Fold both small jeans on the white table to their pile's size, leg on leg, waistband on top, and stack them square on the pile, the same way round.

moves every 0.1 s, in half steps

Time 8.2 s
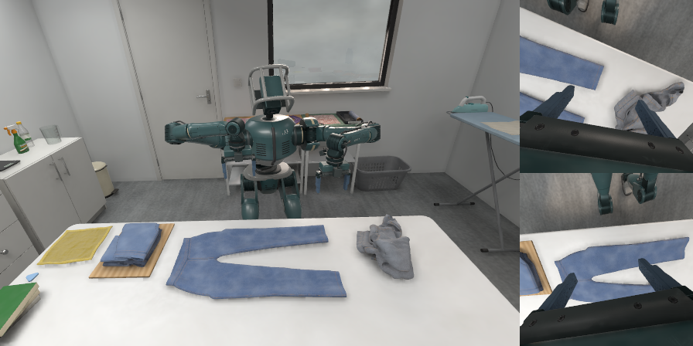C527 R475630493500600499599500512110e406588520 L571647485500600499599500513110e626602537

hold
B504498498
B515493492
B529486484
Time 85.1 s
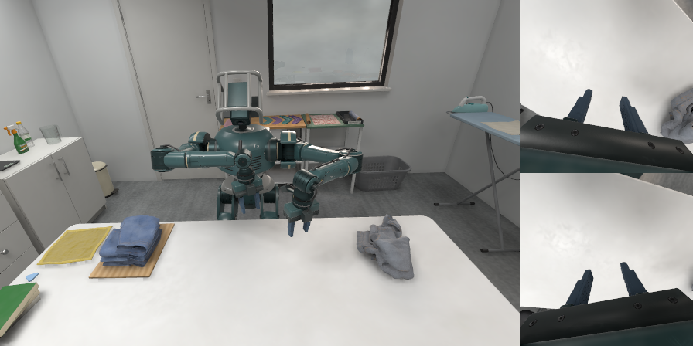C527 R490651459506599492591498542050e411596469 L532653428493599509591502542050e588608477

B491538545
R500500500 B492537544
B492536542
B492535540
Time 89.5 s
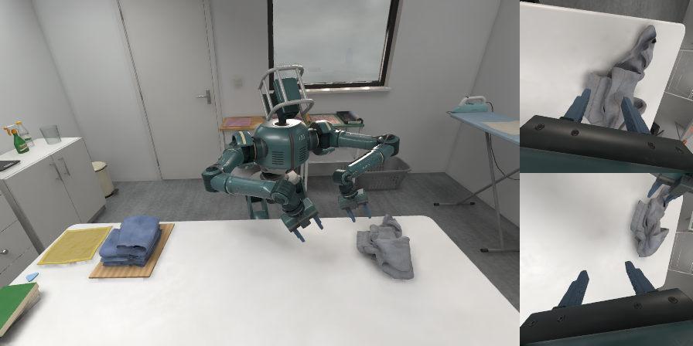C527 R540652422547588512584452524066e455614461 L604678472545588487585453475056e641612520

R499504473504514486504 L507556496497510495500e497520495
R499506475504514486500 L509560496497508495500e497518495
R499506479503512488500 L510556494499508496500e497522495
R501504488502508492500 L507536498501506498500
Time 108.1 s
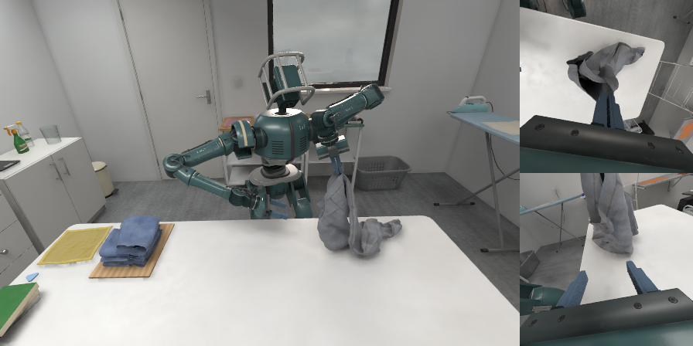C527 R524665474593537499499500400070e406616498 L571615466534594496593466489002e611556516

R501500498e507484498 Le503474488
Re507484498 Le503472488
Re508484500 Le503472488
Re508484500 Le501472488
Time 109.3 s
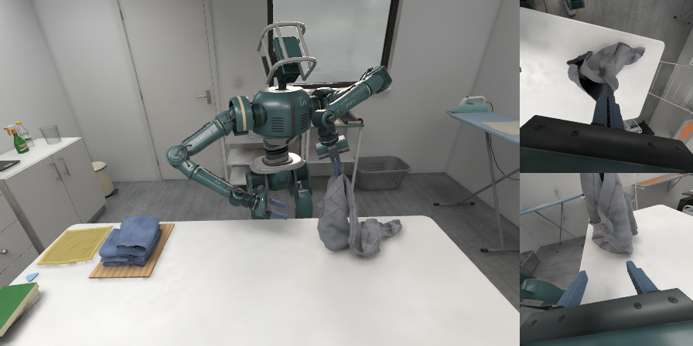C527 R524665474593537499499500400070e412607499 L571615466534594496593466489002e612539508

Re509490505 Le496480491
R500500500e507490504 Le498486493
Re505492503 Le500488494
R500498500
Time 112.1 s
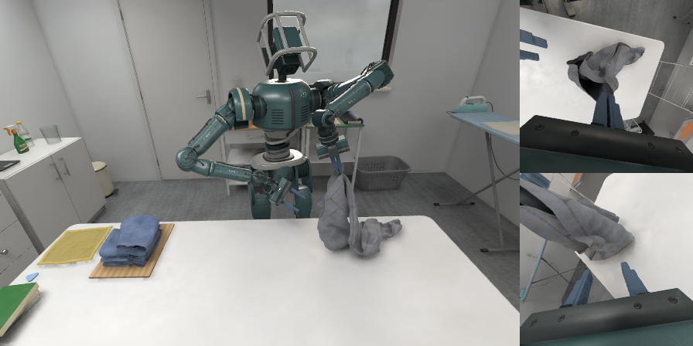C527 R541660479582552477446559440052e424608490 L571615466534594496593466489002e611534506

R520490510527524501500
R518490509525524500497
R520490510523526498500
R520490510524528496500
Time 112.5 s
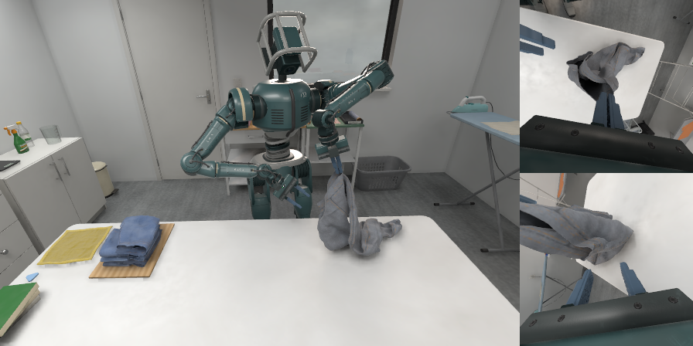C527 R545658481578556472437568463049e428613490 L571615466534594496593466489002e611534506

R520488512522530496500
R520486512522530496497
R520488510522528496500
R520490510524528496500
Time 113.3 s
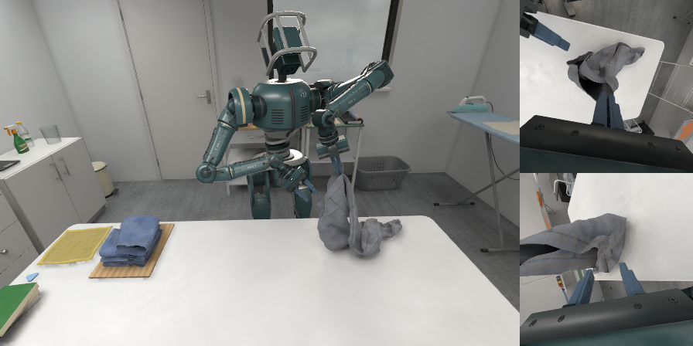C527 R553654484567563461437576514046e441627496 L571615466534594496593466489002e611534506

R516500496517528492500
R513500497516528494500
R513498497516528494500
R513498497517528492500
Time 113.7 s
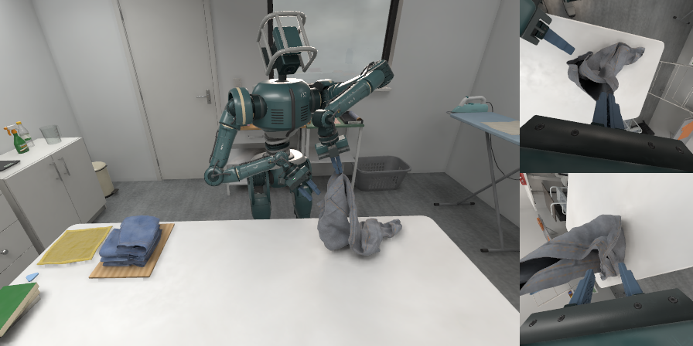C527 R556654484562565456446576535043e448633502 L571615466534594496593466489002e611534506

R514500495517526492500
R511502497516524494500
R507500498509516496500
hold
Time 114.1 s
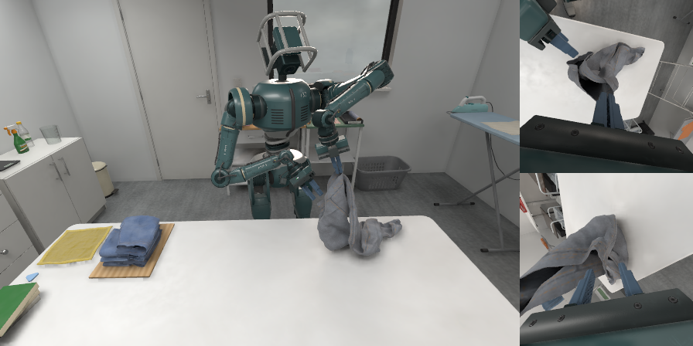C527 R558654483558567453457574551043e454637506 L571615466534594496593466489002e611534506

hold
R500500500500500500500
hold
R501506496
R502510492
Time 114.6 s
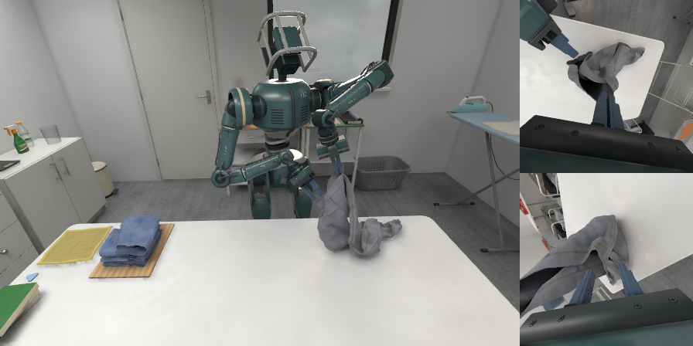C527 R559654483557567452457574552043e454637506 L571615466534594496593466489002e611534506

R505514489
R507514489
R507514489
R507514489
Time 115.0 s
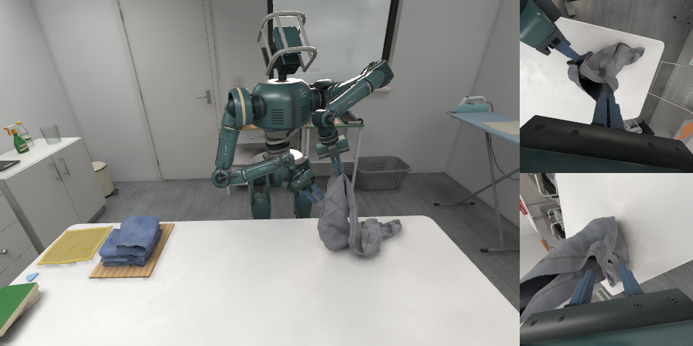C527 R560657480557567452457574552043e454637506 L571615466534594496593466489002e611534506

R509516488
R514518487500500500497
R516520486
R516522486
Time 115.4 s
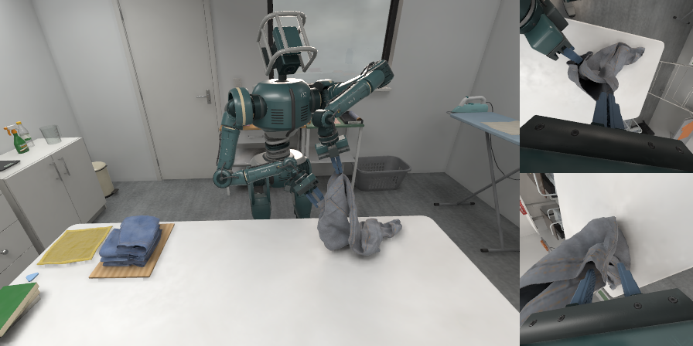C527 R562661478557567452457574552040e456638505 L571615466534594496593466489002e611534506

R515518490
R512512493500500500491
R508504494
R503498495500500500492
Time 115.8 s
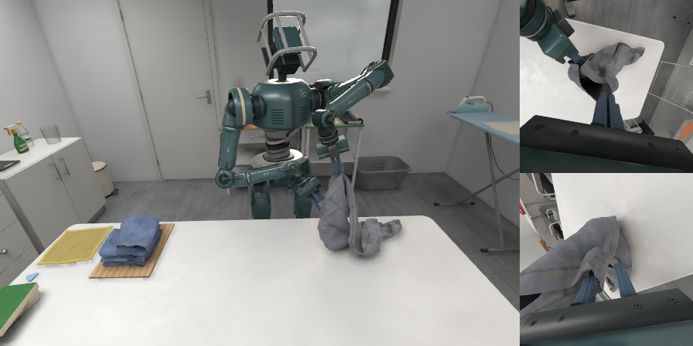C527 R565663476557567452457574552031e459638505 L571615466534594496593466489002e611534506

R503496497500500500491
R502496499500500500492
R502496499500500500491
R501496498
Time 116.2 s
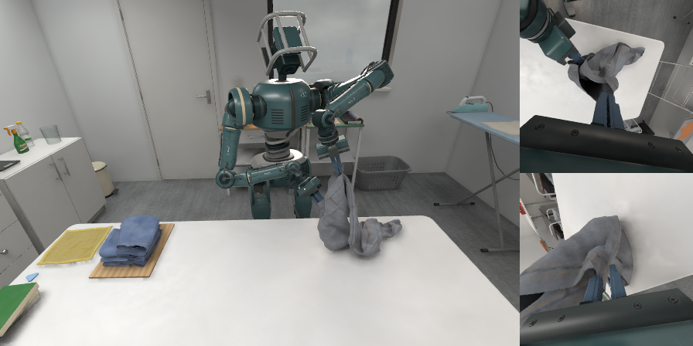C527 R565663475557567452457574552013e459638504 L571615466534594496593466489002e611534506

hold
hold
R500500500500500500494
R500498500
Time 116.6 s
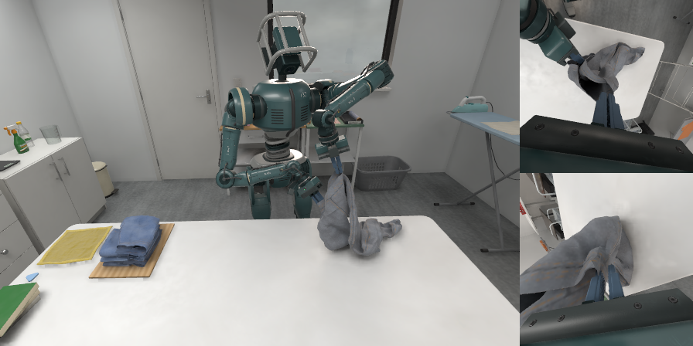C527 R565662475557567452457574552004e459638504 L571615466534594496593466489002e611534506

R501498498500500500497
hold
R502500501500500500505
R501500502500500500497
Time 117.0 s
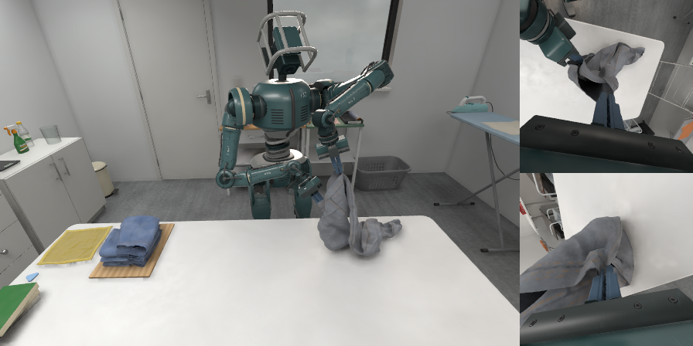C527 R566662475557567452457574552004e459638504 L571615466534594496593466489002e611534506

R499500502500500500497
hold
hold
hold
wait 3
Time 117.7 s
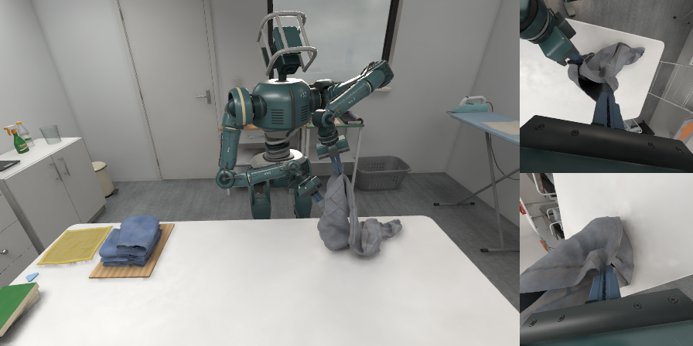C527 R566662475557567452457574552002e459638504 L571615466534594496593466489002e611534506

R476490489495494509500 L505496497501510498500
R452478479489488518500 L511492497499522498500
R439470473487486524500 L514490495499528496500
R442470476487486524500 L513490497499528496500
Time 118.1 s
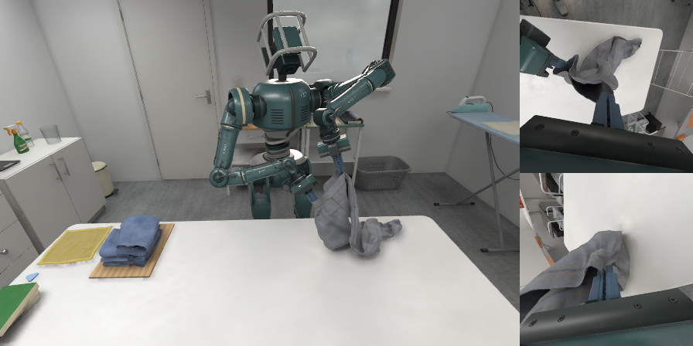C527 R556658471553570452444571543002e454634499 L573614465535593490590464475002e613534508

R447468475485484523500 L514490495499528496500
R449466474485484523500 L514490495499528498500
R455464473487486524500 L514490495499528498500
R461462475487486524500 L514490495499528496500e515488514
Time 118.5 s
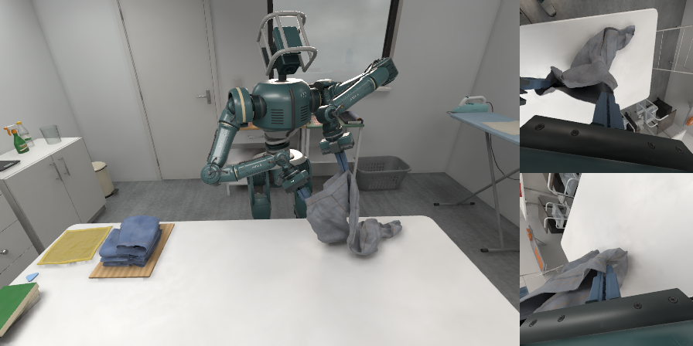C527 R546650465546573450429564529002e447626491 L576612464534592482582462458002e617533510

R469460475485486525500 L514490495499528496500e514488516
R476458475485486523500 L514488495497528495500e518492517
R486456474489484524500 L514488493497528497500e520494518
R491452473491484525500 L517488492495526497500
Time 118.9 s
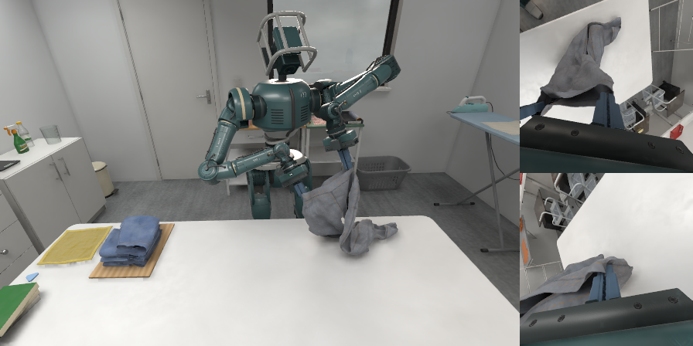C527 R542641460539576448416553515002e447619484 L579609463532591474571458443002e621531514

R491450471492484523500 L517490492493526496500
R491448471492484523500 L517490492493526496500
R492444469493482525500 L517490492495528495500
R494442469493482525500 L517488492495528495500
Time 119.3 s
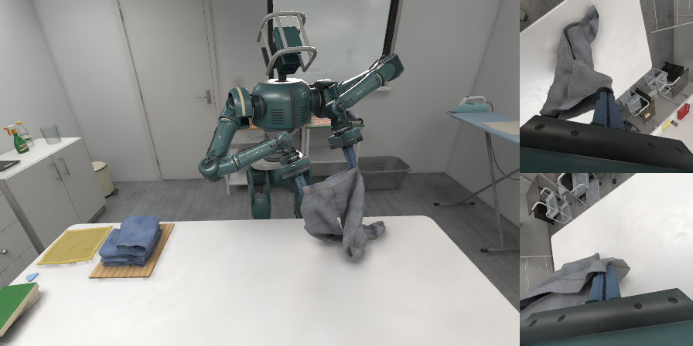C527 R540630454532580448408538502002e450611475 L583607461529588464557453433002e626530518

R494438469492484523500 L517488492493526496500
R493436471492484523500 L517488492493526496500
R493436473492484523500 L517486492493526494500
R495436474493484525500 L514486493493528494500
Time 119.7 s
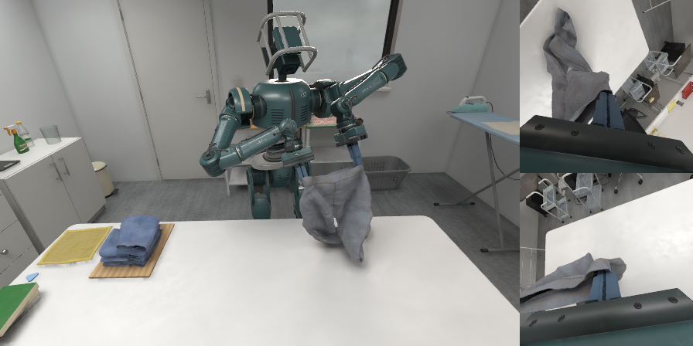C527 R538617448524581447403522490002e455601468 L586605459525585454542448426002e631530523

R496436478491482525500 L514484493493528496500e525498530
R495434482492482523500e512424470 L512484495495526497500e525498530
R495436488492484523500e506406471 L510482494495526497500e523500529
R496436491492486523500e506400477 L509480496493526496500e523502531
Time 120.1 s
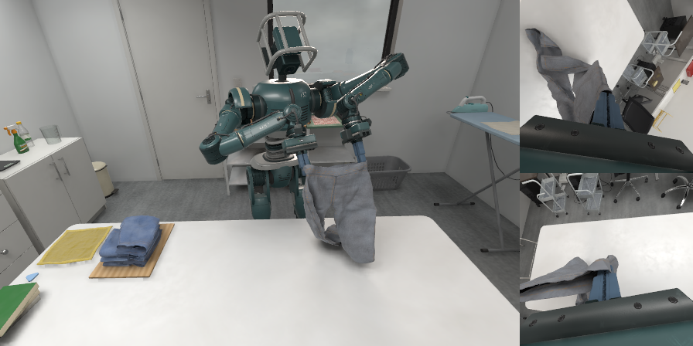C527 R538604444517582445403504477002e458585462 L588601458517583446526444421002e636530529

R499436496492490514500e506408485 L511472499493516496500
R501434498493496504500e496412493 L511466499493506496500
R501432498492500498500e494414500 L511456499493500496500
R503428495490500497500e498428501 L511444499491498495500
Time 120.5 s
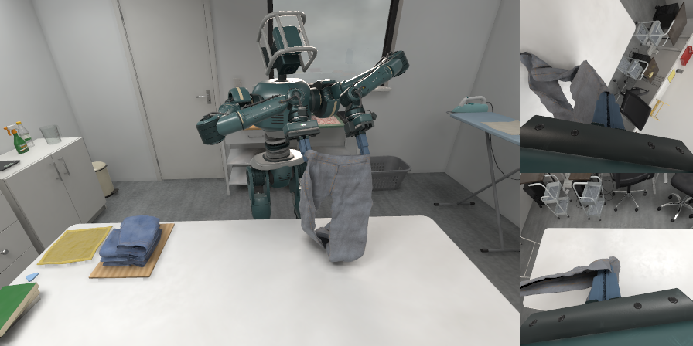C527 R538590444516579441404500474002e458567460 L590593458515579441520439424002e639529534

R505430495490500497500e505444503 L513436499490498497500
R507428498492502498500e505440505 L515430500493498496500
R507428498492502498500e506440508 L513424499493498496500
R507428496490502497500e506448508 L511422499493498496500
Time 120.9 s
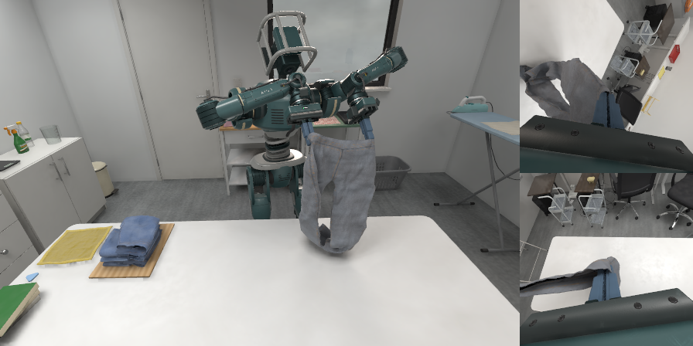C527 R540575443517576437403500474002e460554461 L592578457516575436519434427002e640525540

R507430496490500497500e503448511 L511420499491498495500
R507430496490500497500e500444515 L511420499490498497500
R507436498490500497500 L509422498490498497500
R505440497490500497500 L509426498492498498500
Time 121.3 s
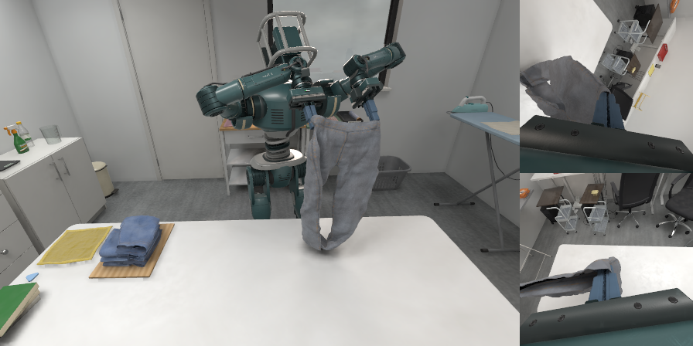C527 R542561443518571432403500474002e461544464 L593562457518570431518429432002e639521546

R503444497490500497500 L507434498493498496500
R503448497490500497500 L504440499490498497500
R501452496490502497500 L502446499490498497500
R501454496492502498500e498470514 L502452499492498498500e491484512
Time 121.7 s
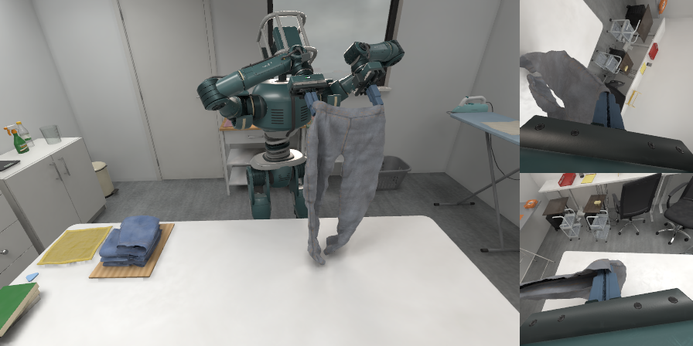C527 R542551442519566428403500474002e462539465 L594550457519566427517425436002e639519548

R501456498494500498500e493462519 L501456498494498498500
R499458498494500498500e493468517 L500456500494498498500
R499460498492500498500e497478512 L500458500495500497500
R501462496492500498500 L501460498494500498500
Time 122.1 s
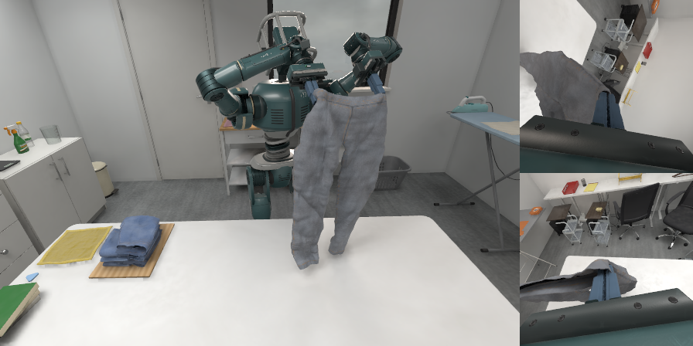C527 R542542442520563425403499474002e461532468 L594542456520563425516422439002e637517550

R501462496494500498500 L502462499494500498500
R499462498494500498500 L502462499492498498500
R499464498494500498500 L501464498492498498500
R499466498492500498500 L501466498494500498500
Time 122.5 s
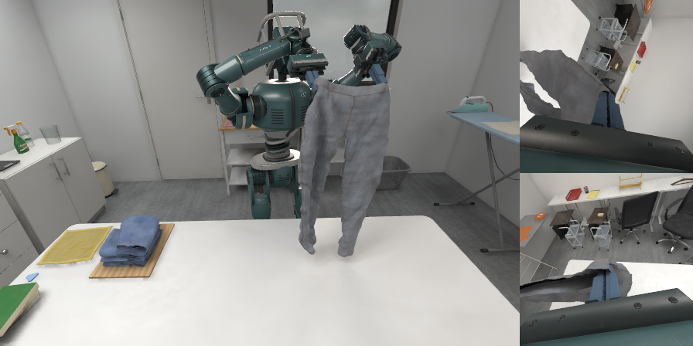C527 R543534442521560423403500474002e462529470 L594534456521559422516420443002e636515551

R499468498492500498500 L501468498495500497500
R501470498492500498500 L500470500493500496500
R499472498494500498500 L500472500492498498500
R499476498494500498500 L501476498494500498500
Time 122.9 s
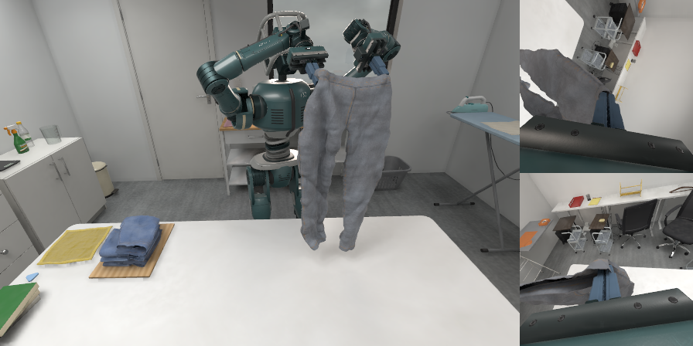C527 R542528441521556420403500474002e462527471 L594528456522556420515417446002e635514551

R499478498494500498500 L501478498494500498500
R501482498494500498500 L501480498494500498500e496492507
R501488498
R498494499496500499500
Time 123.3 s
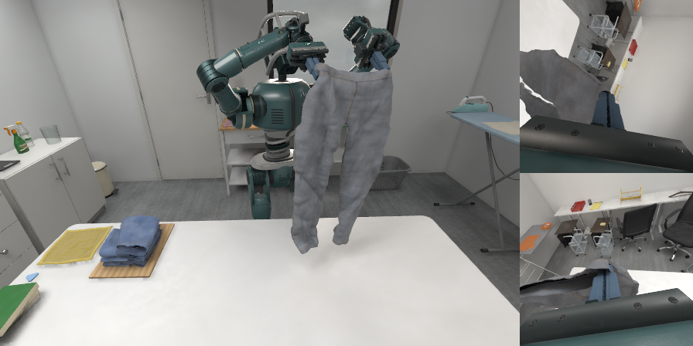C527 R543525441522554419403500474002e462526472 L594525455522554418514416448002e634513552

L502500501
hold
R500500500
hold
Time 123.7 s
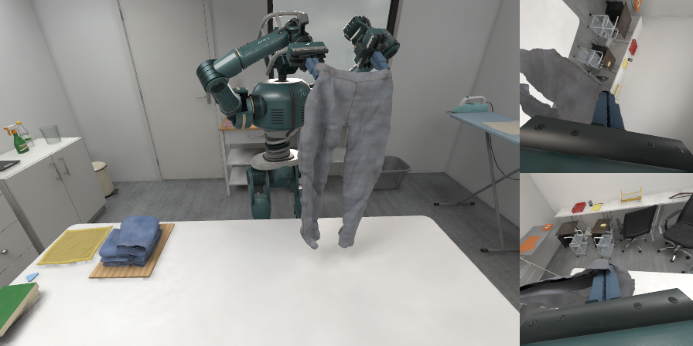C527 R543525441522553418403500474002e462526472 L594525455522554418514416448002e634513552

hold
hold
hold
hold
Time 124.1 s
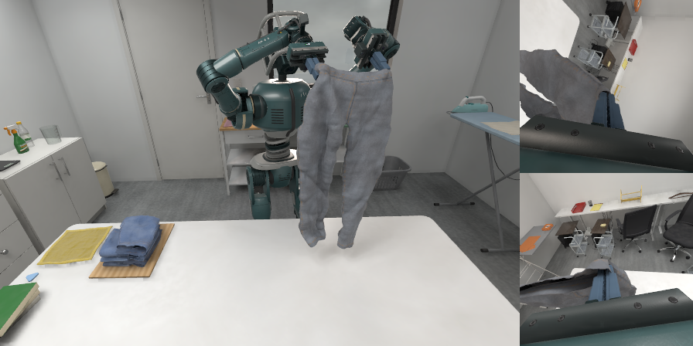C527 R543525441522553418403500474002e462526472 L594525455522554418514416448002e634513552

hold
hold
hold
hold
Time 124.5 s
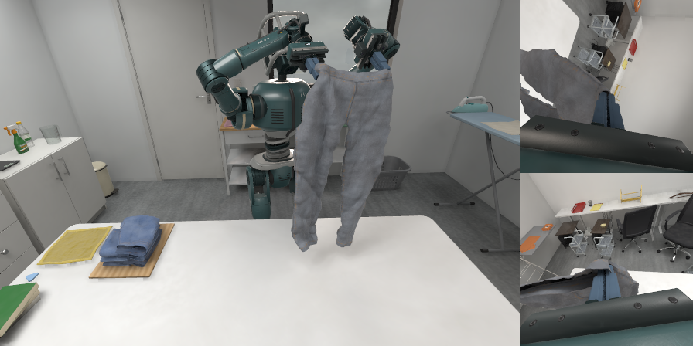C527 R543525441522553418403500474002e462526472 L594525455522554418514416448002e634513552

hold
hold
hold
hold
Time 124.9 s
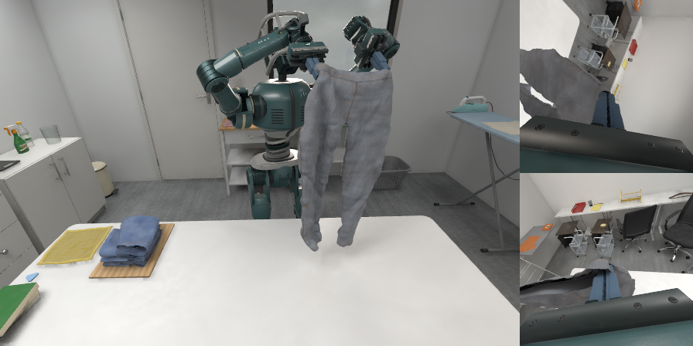C527 R543525441522553418403500474002e462526472 L594525455522554418514416448002e634513552

hold
hold
hold
hold
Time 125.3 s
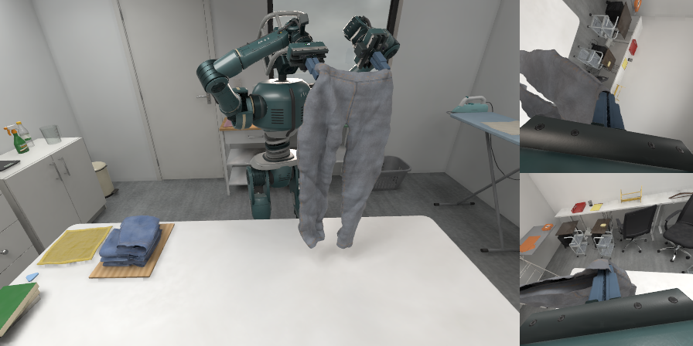C527 R543525441522553418403500474002e462526472 L594525455522554418514416448002e634513552

hold
hold
hold
hold
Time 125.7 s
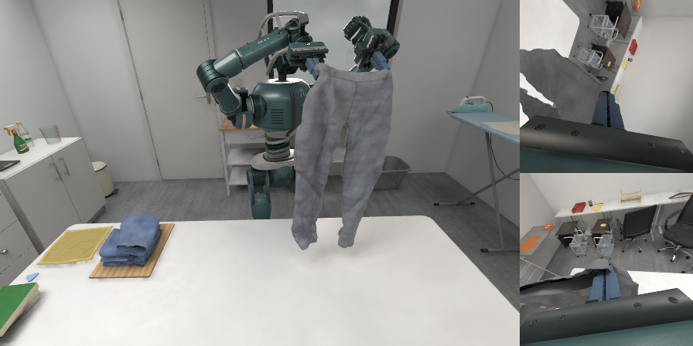C527 R543525441522553418403500474002e462526472 L594525455522554418514416448002e634513552

hold
hold
hold
hold
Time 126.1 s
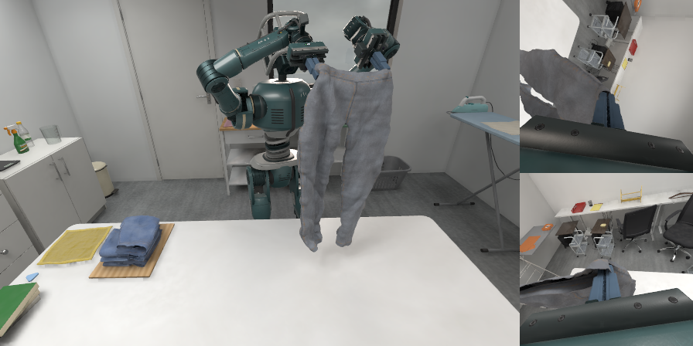C527 R543525441522553418403500474002e462526472 L594525455522554418514416448002e634513552

hold
hold
hold
hold
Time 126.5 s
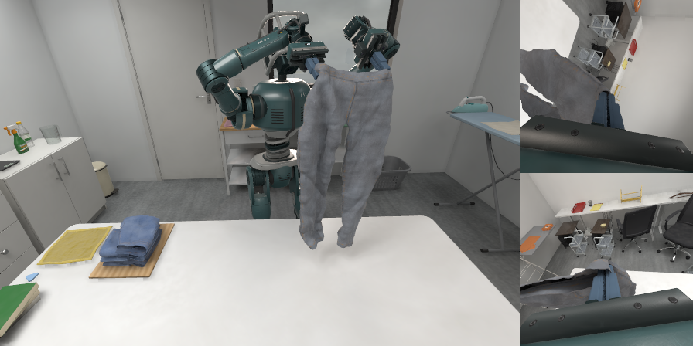C527 R543525441522553418403500474002e462526472 L594525455522554418514416448002e634513552

hold
hold
hold
hold
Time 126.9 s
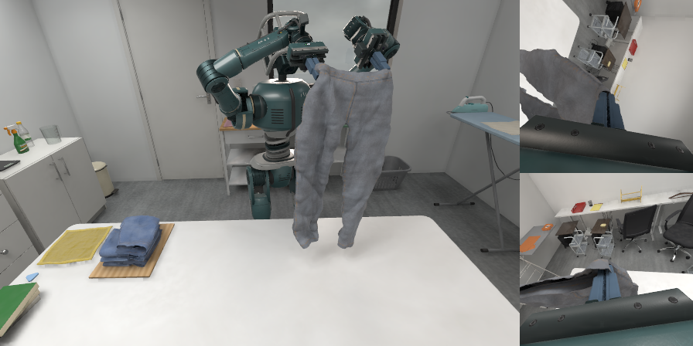C527 R543525441522553418403500474002e462526472 L594525455522554418514416448002e634513552

hold
hold
hold
hold
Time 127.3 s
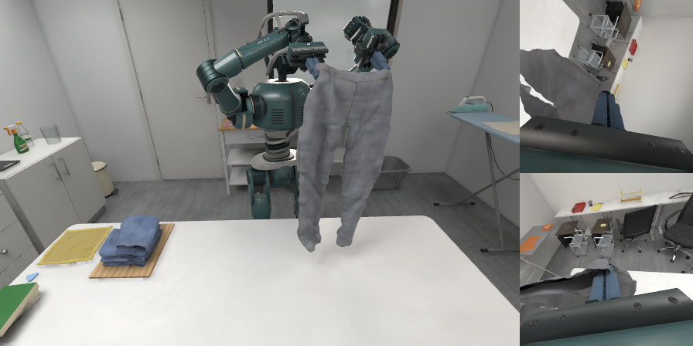C527 R543525441522553418403500474002e462526472 L594525455522554418514416448002e634513552

hold
hold
hold
hold
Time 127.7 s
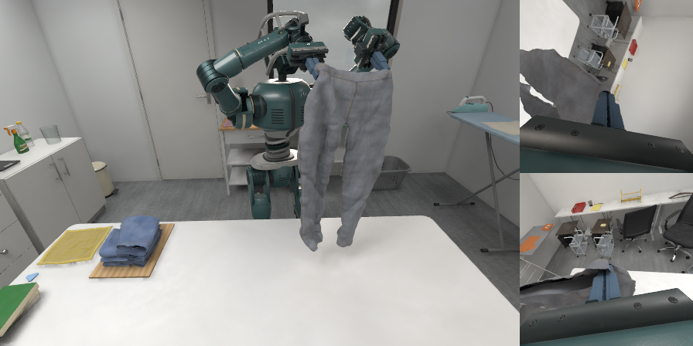C527 R543525441522553418403500474002e462526472 L594525455522554418514416448002e634513552

hold
hold
hold
hold
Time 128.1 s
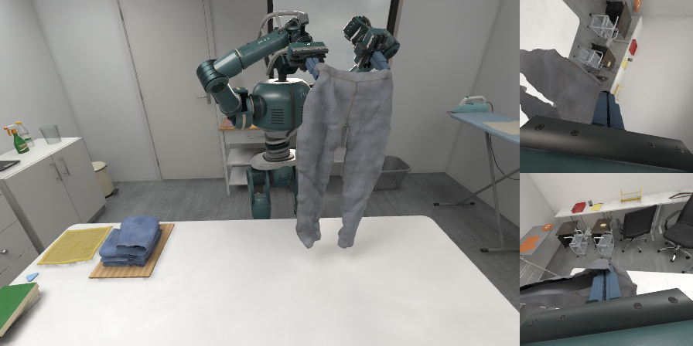C527 R543525441522553418403500474002e462526472 L594525455522554418514416448002e634513552

hold
hold
hold
hold
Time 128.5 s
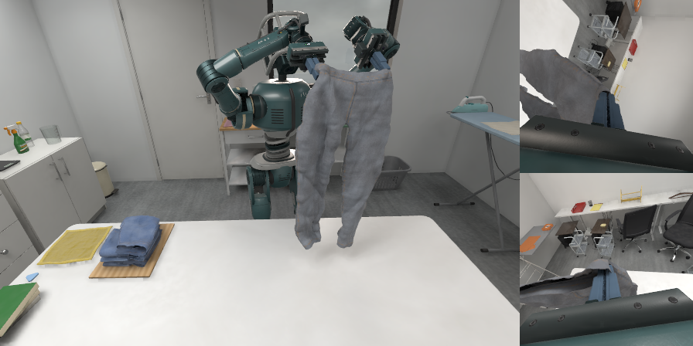C527 R543525441522553418403500474002e462526472 L594525455522554418514416448002e634513552

hold
hold
hold
hold
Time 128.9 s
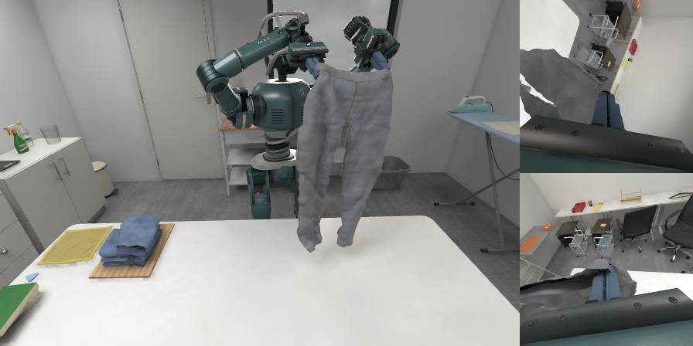C527 R543525441522553418403500474002e462526472 L594525455522554418514416448002e634513552

hold
hold
hold
hold
